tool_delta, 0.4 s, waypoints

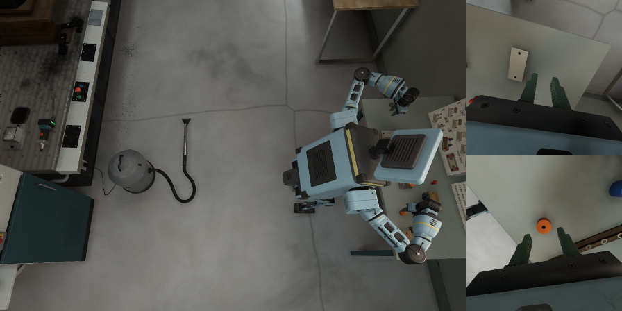R 1068 1725 252, 0 100 0, 97 0 -23, 50. L 1050 1625 903, 0 100 0, -3 0 100, 27. Base. Camera 1793, -2 94 35, 100 2 0

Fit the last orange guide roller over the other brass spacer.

R500499554500500500500 L500500500 B500500500
